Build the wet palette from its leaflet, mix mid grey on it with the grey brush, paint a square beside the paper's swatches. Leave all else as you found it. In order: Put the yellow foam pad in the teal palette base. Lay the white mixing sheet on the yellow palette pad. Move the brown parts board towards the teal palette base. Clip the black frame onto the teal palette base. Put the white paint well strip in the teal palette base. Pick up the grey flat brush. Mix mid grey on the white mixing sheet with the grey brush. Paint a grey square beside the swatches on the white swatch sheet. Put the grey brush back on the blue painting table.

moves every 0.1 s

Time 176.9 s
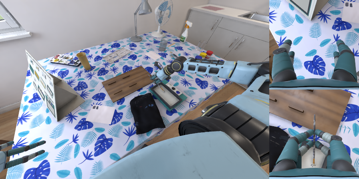C552 R536622367456585529555500584000t519493630i519509630m481509630r481492631e611551299 L389612257498587550600500503112t519566631i519434631m481434631r481566631e408498196 E474552

R494499502e500546494
R494499498
R496499494e500507498
R499499491e502494498
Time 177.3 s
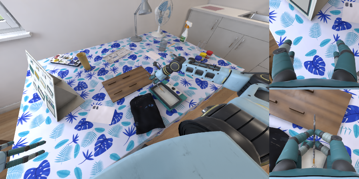C552 R534622368456585529555500584000t519493630i519509630m481508630r481491631e611562297 L389612257498587550600500503112t519566631i519434631m481434631r481566631e408498195 E474552

R503499492e503492497
R507499495e503495496
R507500500e501494499
R506500505e499486505
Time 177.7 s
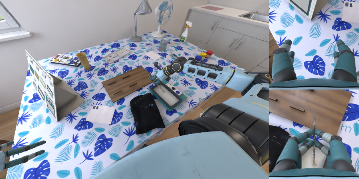C552 R536622366456585529555500584000t519493630i519509630m481508630r481491631e612560296 L389612257498587550600500503112t519566631i519434631m481434631r481566631e408498196 E474552

R500499506e494470513
R496499506e488457519
R494499502e490462515
R494499498
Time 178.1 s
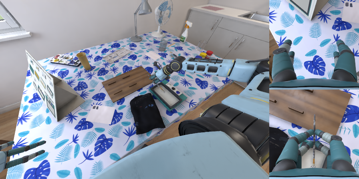C552 R535622368456585529555500584000t519493630i519509630m481508630r481491631e610549301 L389612257498587550600500503112t519566631i519434631m481434631r481566631e408498195 E474552

R498499493e499492500
R501499491e503502495
R504499493e505502493
R507499496e504501494
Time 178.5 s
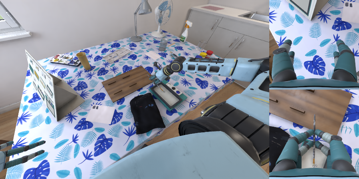C552 R535621366456585530555500584000t519493630i519509630m481508630r481491631e610547300 L389612257498587550600500503112t519566631i519434631m481434631r481566631e408498196 E474552

R507499500
R505499504
R500500506
R496499506
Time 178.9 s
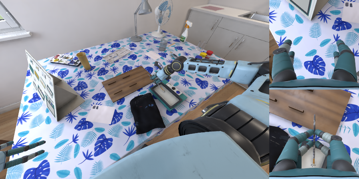C552 R536621368456585529555500584000t519493630i519509630m481508630r481491631e611551299 L389612257498587550600500503112t519566631i519434631m481434631r481566631e408498196 E474552

R494499502e500547494
R494499498e499529496
R497499493e501509496
R499500491e502494498
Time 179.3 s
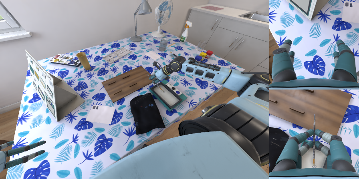C552 R534622367456585529555500584000t519493630i519509630m481508630r481491631e611562297 L389612257498587550600500503112t519566631i519434631m481434631r481566631e408498196 E474552

R502499495e502494498
R503498499e501501498
R501492499e500509497
R499487496e501508496
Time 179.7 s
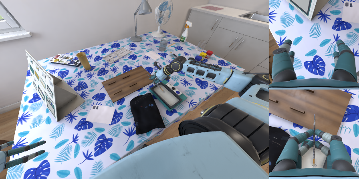C552 R535621367456585529555500584000t519493630i519509630m481508630r481491631e612562297 L389612257498587550600500503112t519566631i519434631m481434631r481566631e408498196 E474552

R495484491e501509495
R494485488
R495489490
hold
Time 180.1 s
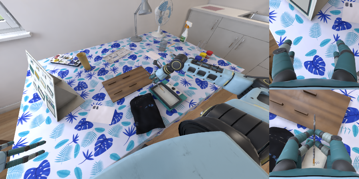C552 R533617364456585530555499584000t519493630i519509630m481508630r481491631e612565295 L389612257498587550600500503112t519566631i519434631m481434631r481566631e408498196 E474552

R499498497
hold
hold
R510498504
R521496509
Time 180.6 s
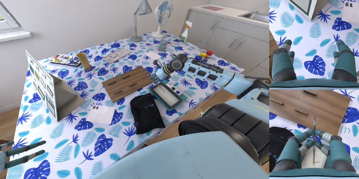C552 R533616364456585529555500584000t519493630i519509630m481508630r481491631e613566294 L389612257498587550600500503112t519566631i519434631m481434631r481566631e408498195 E474552

R536497515
R546499519
R547502519
R541506516
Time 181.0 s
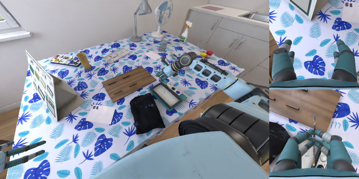C552 R547616370455585529555500584000t519493630i519509630m481508630r481491631e613572290 L389612257498587550600500503112t519566631i519434631m481434631r481566631e407498196 E474552

R527509511
R514510506500500499500
R506508502
R503504500
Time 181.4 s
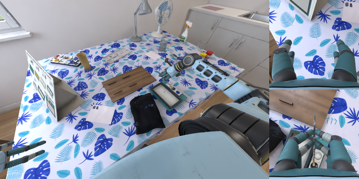C552 R553619373456585529555500584000t519493630i519509630m481508630r481491631e613574289 L389612257498587550600500503112t519566631i519434631m481434631r481566631e407498195 E474552

R502501500
R501500501
R500499501
R498499500
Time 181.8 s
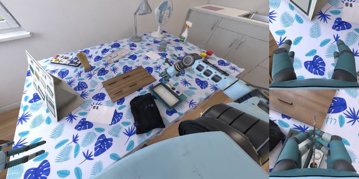C552 R553619373456585529555500584000t519493630i519509630m481508630r481491631e613573289 L389612257498587550600500503112t519566631i519434631m481434631r481566631e407498196 E474552

R498499498
R498498497
R497493496
R492487495
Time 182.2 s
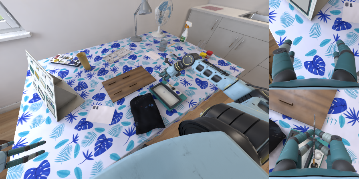C552 R552619373456585529555500584000t519493630i519509630m481508630r481491631e613573289 L389612257498587550600500503112t519566631i519434631m481434631r481566631e408498196 E474552

R479487491e501490505
R466491487
R456497484
R455501483
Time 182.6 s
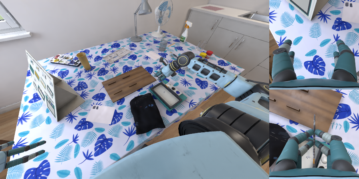C552 R541616369456585529555499584000t519493630i519509630m481508630r481491631e613569292 L389612257498587550600500503112t519566631i519434631m481434631r481566631e407498196 E474552

R465507486
R479513490
R490515494e498497505
R496513497e498507501
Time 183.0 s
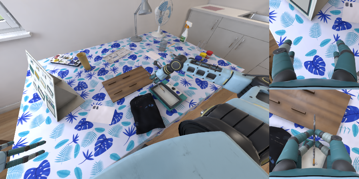C552 R534620366456585529555499584000t519493630i519509630m481508630r481491631e612564296 L389612257498587550600500503112t519566631i519434631m481434631r481566631e408498195 E474552

R499508499
hold
hold
hold
hold
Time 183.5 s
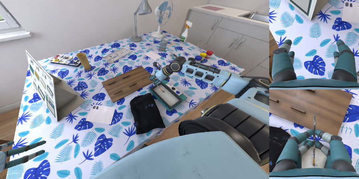C552 R534621366456585529555500584000t519493630i519509630m481508630r481491631e612566296 L389612257498587550600500503112t519566631i519434631m481434631r481566631e408498195 E474552

R500501499
R500503498
R503503499
R506502499
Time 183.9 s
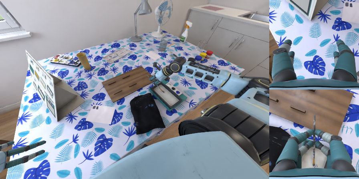C552 R534622366456585529555500584000t519493630i519509630m481508630r481491631e612566296 L389612257498587550600500503112t519566631i519434631m481434631r481566631e408498195 E474552

R507500502
R505500505
R501500507e498494506
R497500506e496494509
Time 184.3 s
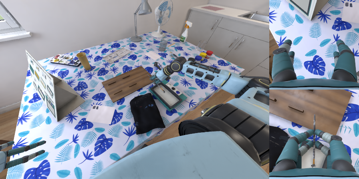C552 R536623367456585529555500584000t519493630i519509630m481508630r481492631e612566296 L389612257498587550600500503112t519566631i519434631m481434631r481566631e407498196 E474552

R494499502e497498506
R493499497e498501503
R496499493e501496500
R500499491e503494497
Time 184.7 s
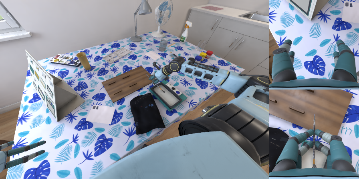C552 R534622367456585529555500584000t519493630i519509630m481508630r481492631e611565297 L389612257498587550600500503112t519566631i519434631m481434631r481566631e408498195 E474552

R504499493e504495495
R507499496e503499495
R507499501e501500498
R505500505e500498501
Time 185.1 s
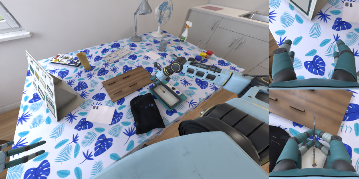C552 R536622367456585529555500584000t519493630i519509630m481508630r481491631e612564296 L389612257498587550600500503112t519566631i519434631m481434631r481566631e408498196 E474552

R501500506e497496506
R497499506e496496508
R494499502e497498506
R493499497
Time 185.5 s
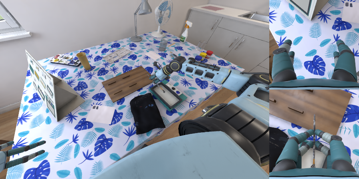C552 R535622368456585529555500584000t519493630i519509630m481508630r481492631e611562298 L389612257498587550600500503112t519566631i519434631m481434631r481566631e408498196 E474552

R496499493
R499499491
R504499493e501464504
R507500496e499463504
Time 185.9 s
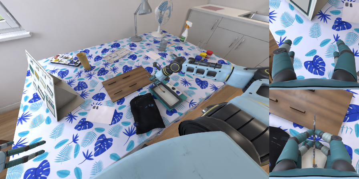C552 R534622366456585529555499584000t519493630i519509630m481508630r481491631e611557298 L389612257498587550600500503112t519566631i519434631m481434631r481566631e408498196 E474552

R508499501e498480503
R506499505
R501499506
R496499506
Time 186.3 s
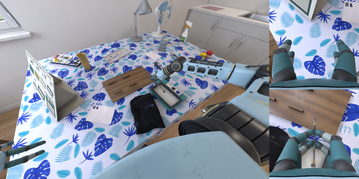C552 R536622368456585529555500584000t519493630i519509630m481508630r481491631e611554299 L389612257498587550600500503112t519566631i519434631m481434631r481566631e408498196 E474552

R493500502e498539496
R493499497e498522498
R496499493e501498499
R499499491e502475502
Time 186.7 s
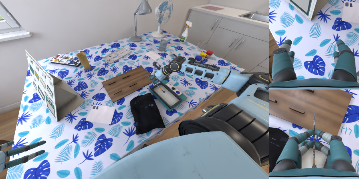C552 R534622367456585529555500584000t519493630i519509630m481508630r481491631e611562298 L389612257498587550600500503112t519566631i519434631m481434631r481566631e408498196 E474552

R503500492e502461506
R507500496 Le500500500
R508500501
R506499505
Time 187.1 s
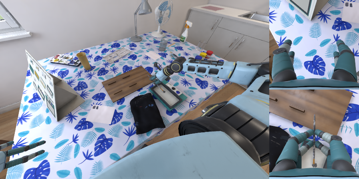C552 R535622366456585529555500584000t519493630i519509630m481508630r481491631e611551299 L389612257498587550600500503112t519566631i519434631m481434631r481566631e408498196 E474552

R501499506
R497499506e499545495
R494499502e498541495
R493499497
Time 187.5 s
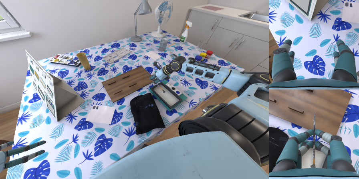C552 R534622368456585529555500584000t519493630i519509630m481508630r481491631e611562298 L389612257498587550600500503112t519566631i519434631m481434631r481566631e408498195 E474552

R496499493e500508497
R499499491e503497496
R503500493e503499495
R507500496
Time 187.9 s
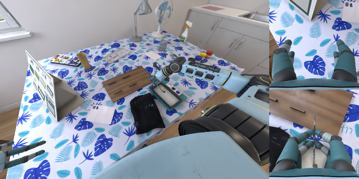C552 R534622366456585529555500584000t519493630i519509630m481508630r481491631e612564297 L389612257498587550600500503112t519566631i519434631m481434631r481566631e408498195 E474552

R507500501
R506499505
R501499507
R497499506e496496508
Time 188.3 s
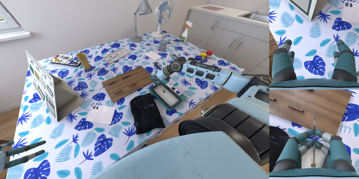C552 R536623368456585529555500584000t519493630i519509630m481508630r481491631e612563296 L389612257498587550600500503112t519566631i519434631m481434631r481566631e407498195 E474552

R493499502e497498506
R493499497
R496499493
R500499491
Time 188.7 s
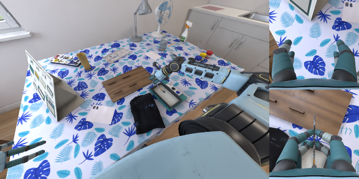C552 R534623367456585529555500584000t519493630i519509630m481508630r481492631e611562298 L389612257498587550600500503112t519566631i519434631m481434631r481566631e408498195 E474552

R504499492
R507500495
R507499501
R505499505
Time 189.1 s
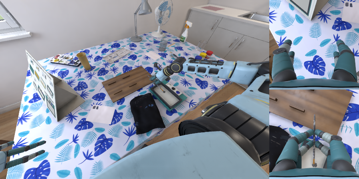C552 R535623366456585529555500584000t519493630i519509630m481508630r481491631e611551299 L389612257498587550600500503112t519566631i519434631m481434631r481566631e408498195 E474552

R501499507e501533496
R497500506e500546494
Re498538496
hold
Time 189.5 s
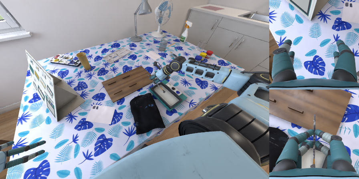C552 R535622368456585529555500584000t519493630i519509630m481508630r481492631e611562298 L389612257498587550600500503112t519566631i519434631m481434631r481566631e408498195 E474552

hold
hold
hold
R498499497
R496499495
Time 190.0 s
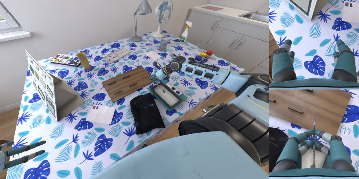C552 R535622368456585529555500584000t519493630i519509630m481508630r481492631e611564298 L389612257498587550600500503112t519566631i519434631m481434631r481566631e408498195 E474552

R497499492e502485501
R499499491e502471503
R503499492e501461504
R507499496e499460505
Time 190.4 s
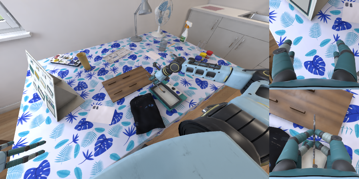C552 R534622366456585529555499584000t519493630i519509630m481508630r481492631e611557298 L389612257498587550600500503112t519566631i519434631m481434631r481566631e408499195 E474552

R508499501e499479503
R506500505
R502499507e501526497
R497500506e500538496
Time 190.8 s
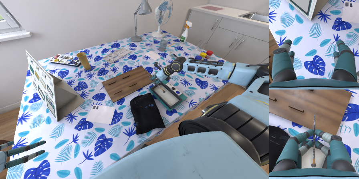C552 R536622367456585529555500584000t519493630i519509630m481508630r481491631e611554299 L389612257498587550600500503112t519566631i519434631m481434631r481566631e408498195 E474552

R494499502e498532498
R492499497
R495499493
R499499491
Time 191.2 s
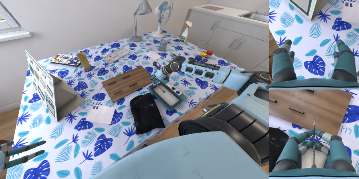C552 R534622368456585529555500584000t519493630i519509630m481508630r481491631e611561298 L389612257498587550600500503112t519566631i519434631m481434631r481566631e408498195 E474552

R504500492
R507500496e499466503
R507499501e499484502
R505499505
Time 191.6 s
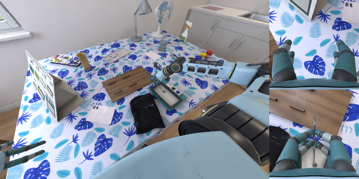C552 R535622366456585529555500584000t519493630i519509630m481508630r481491631e611552299 L389612257498587550600500503112t519566631i519434631m481434631r481566631e408498195 E474552

R501499506
R497500506
R494499502
R493499497
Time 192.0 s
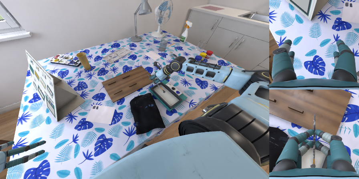C552 R535622368456585529555500584000t519493630i519509630m481508630r481491631e611561298 L389612257498587550600500503112t519566631i519434631m481434631r481566631e407498195 E474552

R495499493
R499499491
R504499492
R508500495e500464504 Le500500499
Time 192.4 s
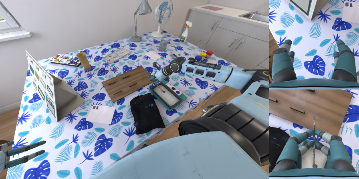C552 R534622366456585529555500584000t519493630i519509630m481508630r481491631e611556298 L389612257498587550600500503112t519566631i519434631m481434631r481566631e408498195 E474552

R507499501e500483503
R505499506t500511495
R501500507
R497500506
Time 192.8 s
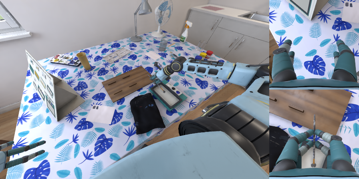C552 R536622368456585529555500584000t519493630i519509630m481508630r481491631e611555299 L389612257498587550600500503112t519566631i519434631m481434631r481566631e408498195 E474552

R494499501
R493499497
R496499493
R499499491
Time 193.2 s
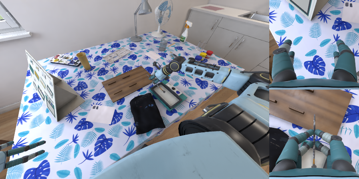C552 R534622368456585529555500584000t519493630i519509630m481508630r481492631e611561298 L389612257498587550600500503112t519566631i519434631m481434631r481566631e408498195 E474552

R504500492
R507500496
R507499501
R505499505
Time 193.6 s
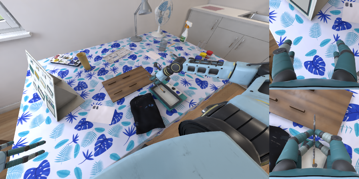C552 R535622366456585529555500584000t519493630i519509630m481508630r481491631e611551299 L389612257498587550600500503112t519566631i519434631m481434631r481566631e408498195 E474552

R501499506
R497499506
R494499502e498544494
R493499497e497531496
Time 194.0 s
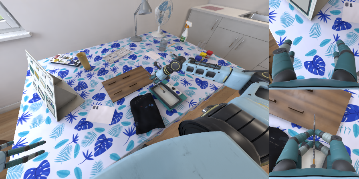C552 R535622368456585529555500584000t519493630i519509630m481508630r481491631e611562298 L389612257498587550600500503112t519566631i519434631m481434631r481566631e408498195 E474552

R495500493e500516495
R499500491e502504495
R504500493e503504493
R507499496
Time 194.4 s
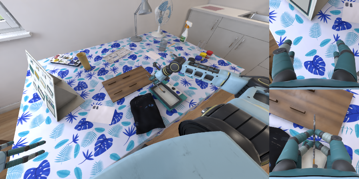C552 R534622366456585529555500584000t519493630i519509630m481508630r481492631e612566296 L389612257498587550600500503112t519566631i519434631m481434631r481566631e408498195 E474552

R505499500
R501498502
R497493500
R495486495
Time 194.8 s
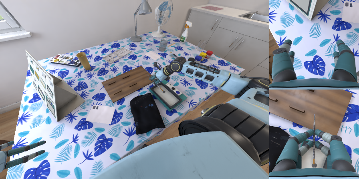C552 R535622367456585529555500584000t519493630i519509630m481508630r481491631e612566296 L389612257498587550600500503112t519566631i519434631m481434631r481566631e407499195 E474552

R493484490
R492485487
R494490490
hold
